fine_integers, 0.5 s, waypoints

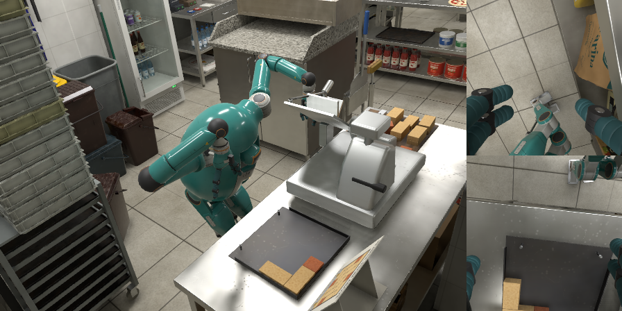R 271 -359 262, 0 0 -100, 0 100 0, 126, tips 0 -75 146, 12 74 147, -12 74 147. L 247 446 92, 0 0 -100, 85 -52 0, 62, tips 0 40 145, 12 -39 146, -12 -39 146. Base. Camera 1028 -1302 1190, -50 66 -56, 84 53 -12
27100,-35868,26154,-30,-31413,-22,12610,0,-7491,14558,1152,7366,14673,-1152,7365,14673,24681,44629,9158,27401,15342,53,6230,0,4025,14522,1151,-3923,14647,-1152,-3909,14645,0,0,0

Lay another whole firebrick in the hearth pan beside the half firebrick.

27099,-35867,26157,-29,-31413,-18,12610,0,-7487,14559,1152,7360,14675,-1151,7360,14675,24678,44597,9167,27430,15281,83,6207,0,4049,14523,1151,-3957,14650,-1151,-3906,14650,1036,8373,81
